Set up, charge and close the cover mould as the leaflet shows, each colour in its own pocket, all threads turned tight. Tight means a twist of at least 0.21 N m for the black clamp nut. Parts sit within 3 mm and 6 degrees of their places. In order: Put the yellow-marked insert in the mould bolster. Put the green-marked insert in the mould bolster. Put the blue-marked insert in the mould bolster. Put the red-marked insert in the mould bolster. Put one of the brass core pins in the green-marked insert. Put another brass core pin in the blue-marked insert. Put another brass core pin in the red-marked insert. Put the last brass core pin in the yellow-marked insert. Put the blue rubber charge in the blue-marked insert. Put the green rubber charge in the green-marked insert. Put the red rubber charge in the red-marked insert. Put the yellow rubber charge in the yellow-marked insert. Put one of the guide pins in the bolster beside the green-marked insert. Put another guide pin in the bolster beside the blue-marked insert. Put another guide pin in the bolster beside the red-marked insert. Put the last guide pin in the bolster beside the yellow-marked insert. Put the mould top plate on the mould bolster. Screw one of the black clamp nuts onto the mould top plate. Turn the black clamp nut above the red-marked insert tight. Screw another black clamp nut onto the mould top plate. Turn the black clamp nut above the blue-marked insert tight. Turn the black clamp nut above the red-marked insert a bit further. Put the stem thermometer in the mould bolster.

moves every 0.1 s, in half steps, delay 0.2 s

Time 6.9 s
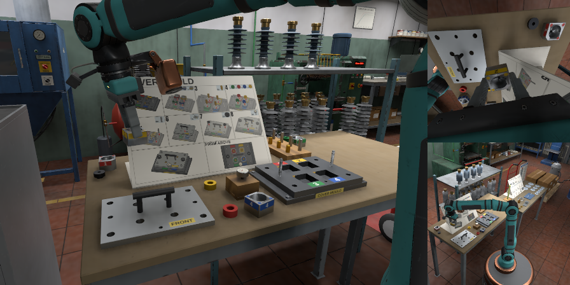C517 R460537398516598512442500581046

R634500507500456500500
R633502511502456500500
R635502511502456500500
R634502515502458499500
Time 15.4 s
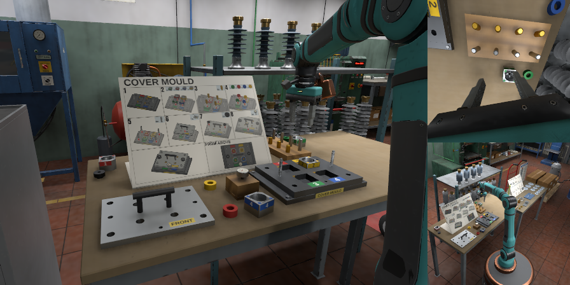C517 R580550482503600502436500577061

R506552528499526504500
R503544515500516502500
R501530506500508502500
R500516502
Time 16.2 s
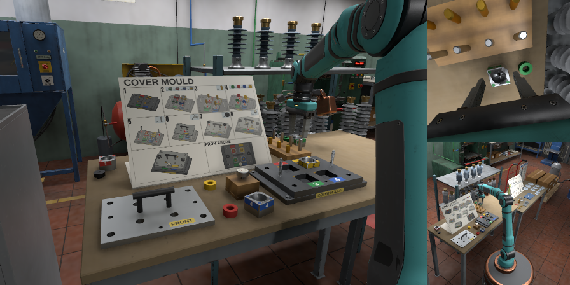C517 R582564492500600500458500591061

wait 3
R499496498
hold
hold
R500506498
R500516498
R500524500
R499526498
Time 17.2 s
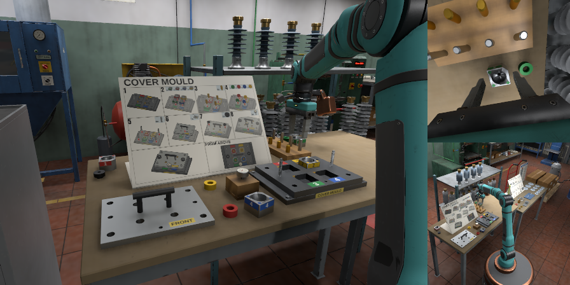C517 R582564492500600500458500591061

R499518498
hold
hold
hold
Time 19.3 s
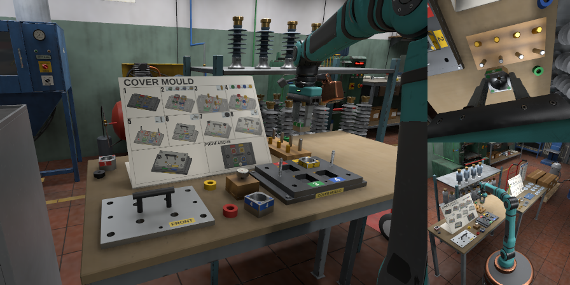C517 R576548468500600500459500591046

R468492373
R468496373500502500500
R468498373
R470502374
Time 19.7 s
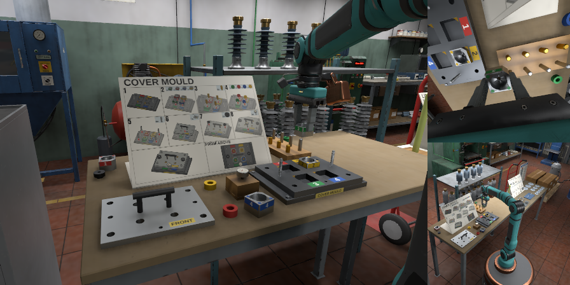C517 R571547446500600501459500591046

R470504372
R470510374
R471516376
R472524384498502501500
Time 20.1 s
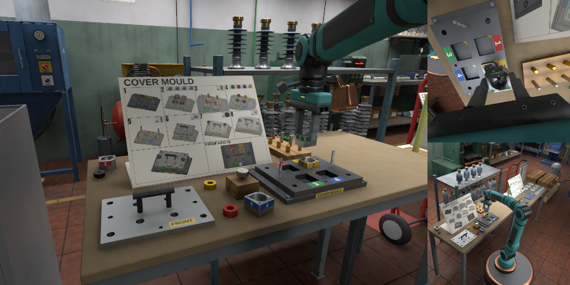C517 R565548424500600501460499592046

R477534398
R482538420
R487540443500500500500
R492534465
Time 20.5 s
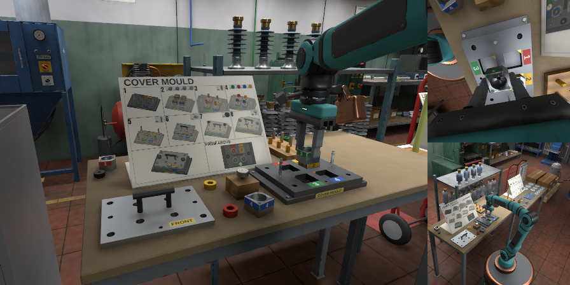C517 R561554406500600500461500592046

R496522483
R499512494
hold
hold
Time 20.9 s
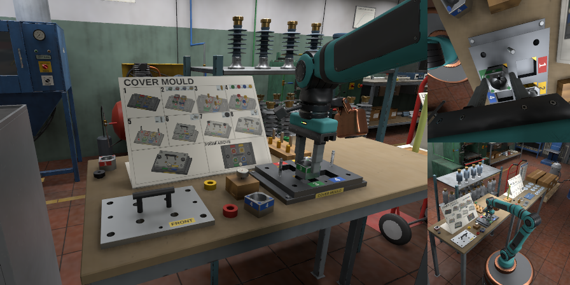C517 R560560402500600500461500592046

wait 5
R502496500
hold
hold
R502496499
hold
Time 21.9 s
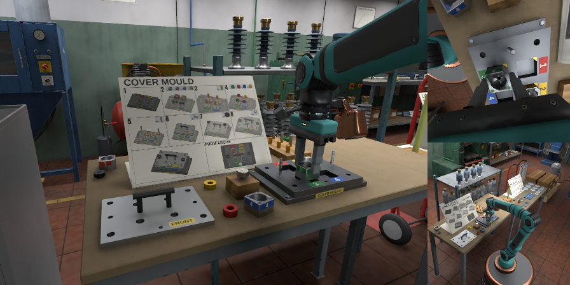C517 R560560402500600500461500592046

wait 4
R500498498
R500500498
R500504498
R500506498
R500508498
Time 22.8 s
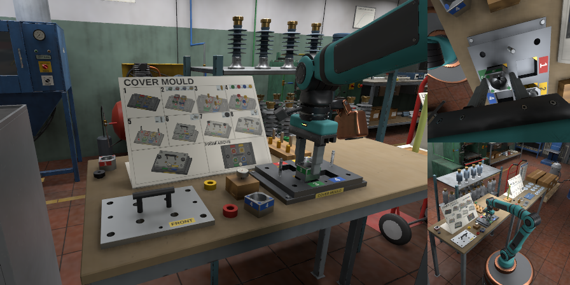C517 R560561402500600500461500592046

R500508498
R500512498
R500510498
R500510498
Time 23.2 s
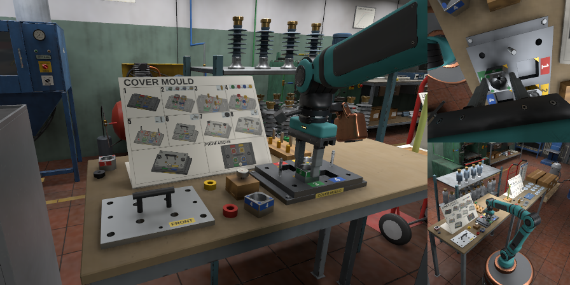C517 R560563402500600500461500592046

R500510498
R500508498
hold
hold
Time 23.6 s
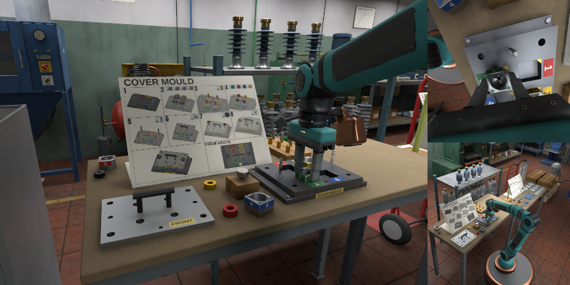C517 R560565402500600500461500592046

R500496498
hold
hold
hold
R500498498500500500510
R500498498500500500509
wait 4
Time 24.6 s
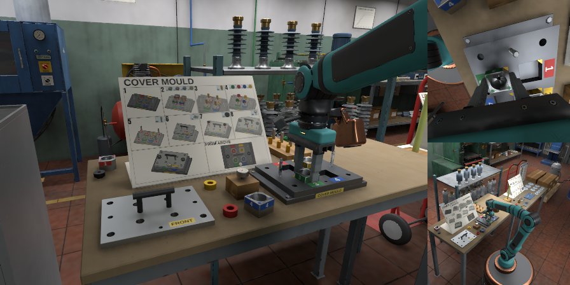C517 R560565402500600500461500592049

hold
R502490499
R500480498
R494460492500498500500
R485444486500496500503
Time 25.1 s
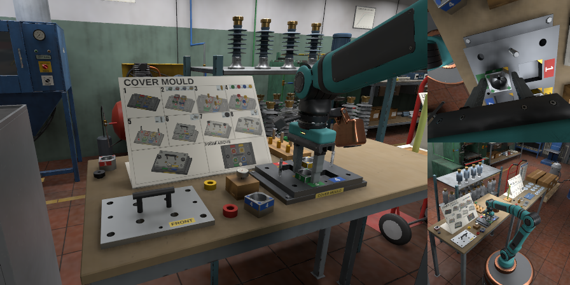C517 R560565402500600500461500592055

R466432471500494500500
R448432457500490500503
R427446442500486500500
R414466430500484500500
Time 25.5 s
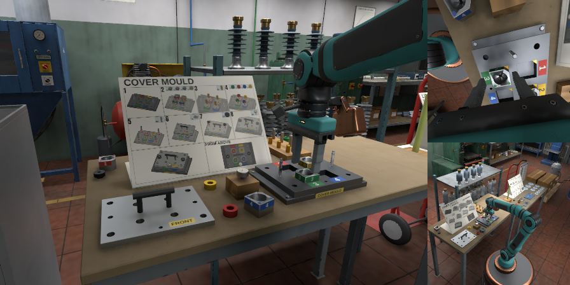C517 R556555399500600500458500591060

R405492424500482502500
R405512422500482502500
R412532428500484502500
R422548437500486502500
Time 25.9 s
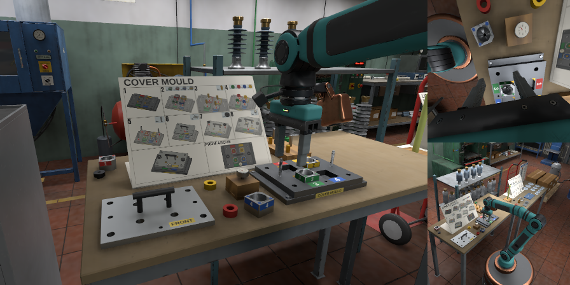C517 R541550387501600501450500586060

R442556451498488501500
R461556466498492501500
R478544480
R490528491500498502500
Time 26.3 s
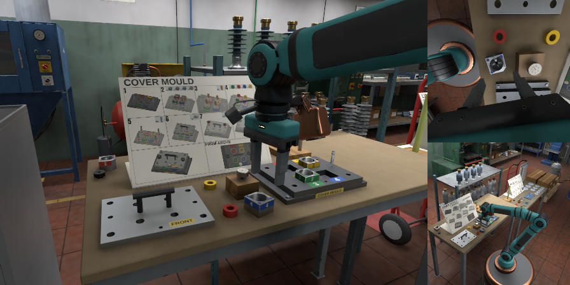C517 R528558377501600501443500582060

R497514497
R500506498
hold
hold
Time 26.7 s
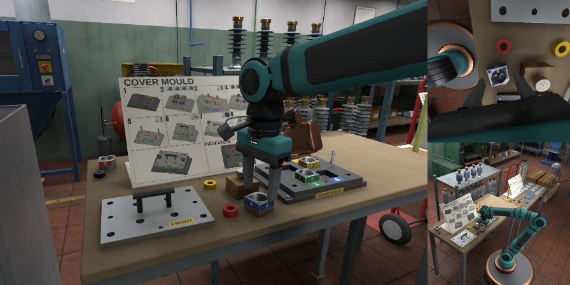C517 R526563376500600500442500581060

hold
R502508499
R502518499500498500500
R502526500
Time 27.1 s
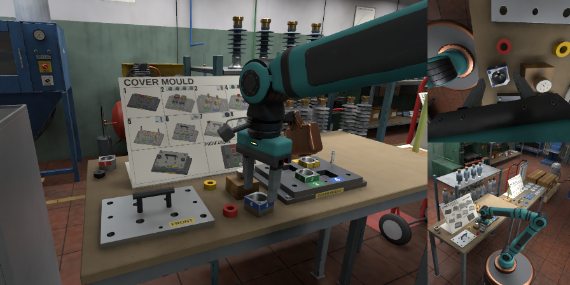C517 R526564376500600500442500581060

R500528500
hold
R500508498
hold
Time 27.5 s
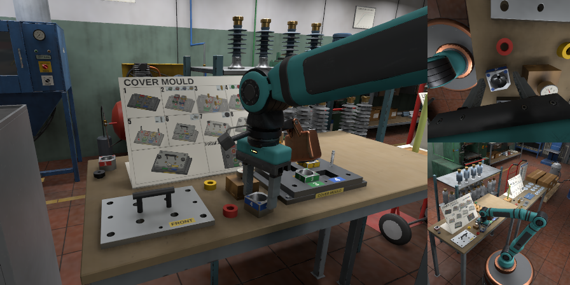C517 R526569376500600500441500581060

R502500499500500500478
hold
hold
hold
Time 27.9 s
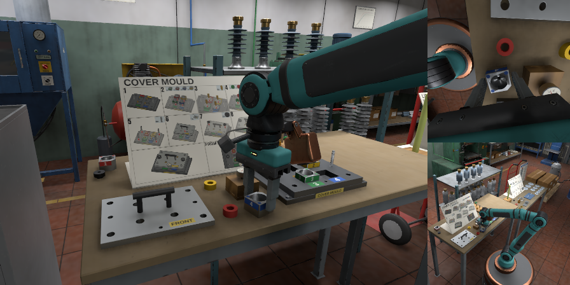C517 R526569376500600500441500581046

R500496498
R502490500500498502500
R504482501500496502490
R509468504500488500500
R516456510502480500500
R527444517502472500500
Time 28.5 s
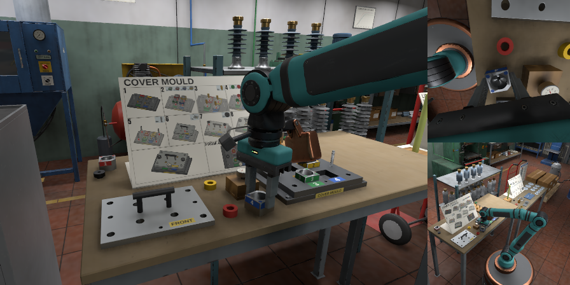C517 R527567376500600500439500579046

R538442523500464500500
R547446529500460500500
R553454535500456498500
R557462536500456498500
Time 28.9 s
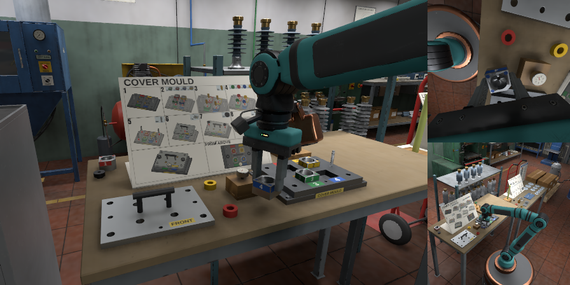C517 R533558380499600500424500565046

R561468539500454498500
R563472539500454500500
R564476542502454500500
R564482542502454500500
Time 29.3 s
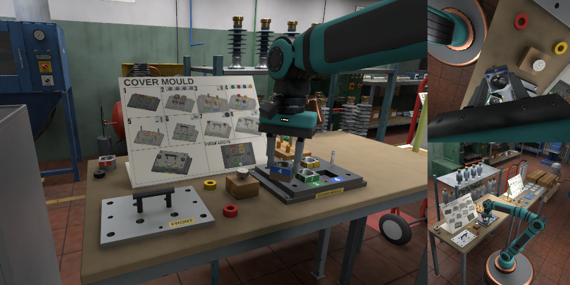C517 R543552387500600499409500541046

R566484542502456499500
R566488542500456498500
R566492542500456498500
R566498544500454500500
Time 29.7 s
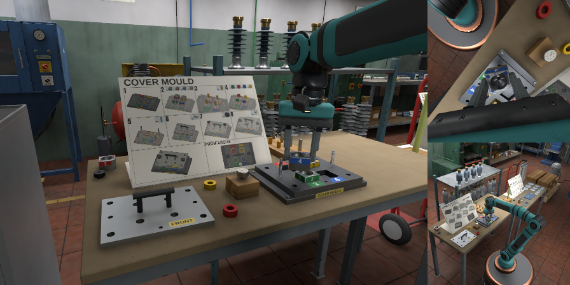C517 R554550394500600500401500515046

R566500544500454500500
R566506542500454500500
R565514540500456498500
R557524536502458499500
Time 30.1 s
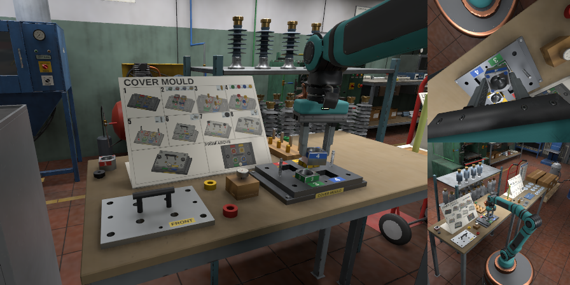C517 R565550402499600500401499487046

R548532530502464499500
R536536523500472500500
R523536514500482500500
R513528507500490500500
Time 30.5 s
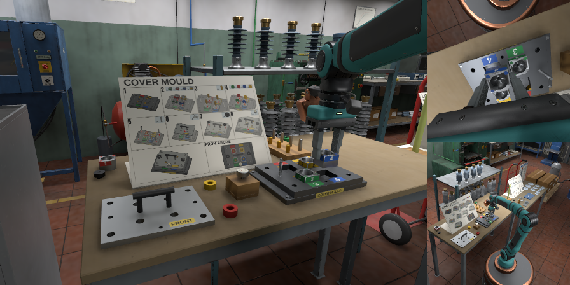C517 R574556408500600500406500465046

R506518501
hold
hold
hold
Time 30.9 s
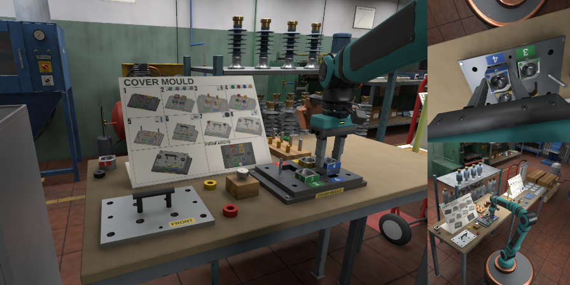C517 R576560409500600500408500461046

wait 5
R499498498
R499500496
R499502496500498500500
R501506496
R500508498
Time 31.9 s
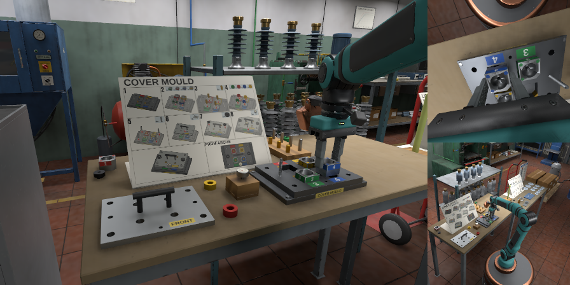C517 R576561409500600500408500461046

R500510498
R500510498
R500510498
R500510498
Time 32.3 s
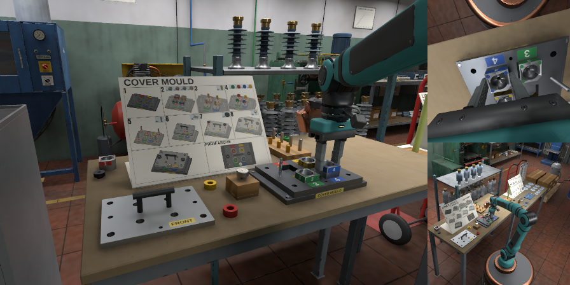C517 R576563409500600500408500460046

R500510498
R500506498
R500502498
hold
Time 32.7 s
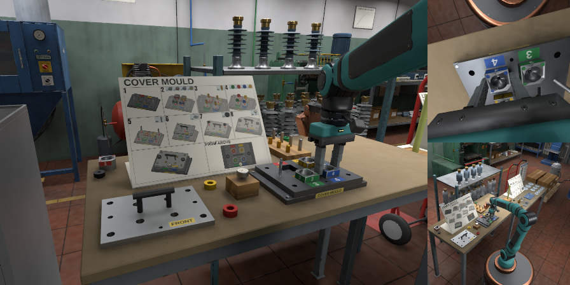C517 R576565409500600500408500460046

hold
R499500498500500500510
R499500498500500500509
R500500498
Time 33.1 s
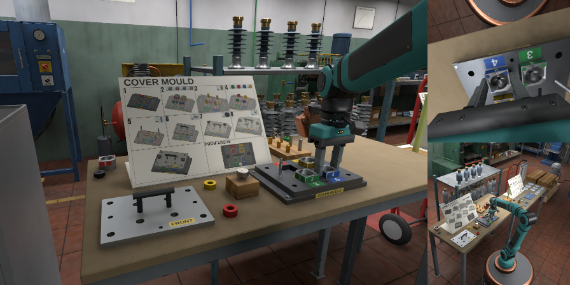C517 R576566409500600500408500460055

hold
R500492498
R500482498
R500462498
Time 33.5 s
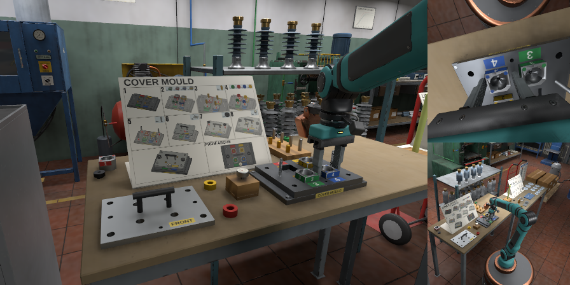C517 R575566409500600500408500460056

R500438498
R500420498
R500412498
R500422498
